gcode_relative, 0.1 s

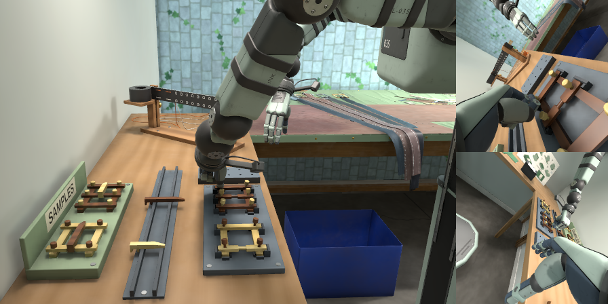R 327 -208 68, -1 0 -100, 36 93 -1, 81, tips 13 -10 103, 18 89 104, 3 90 105, -11 90 102. L 495 63 26, 11 -15 -98, -7 98 -16, 0, tips 29 -57 82, 17 -35 53, 4 -34 54, -8 -32 49. Base. Camera 440 859 399, 3 -94 -34, -100 -3 1

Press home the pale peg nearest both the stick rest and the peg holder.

T2 G91 G1 X0.0 Y0.2 Z-0.7
T2 M100 (thumb) -0.2 0.9 0.6
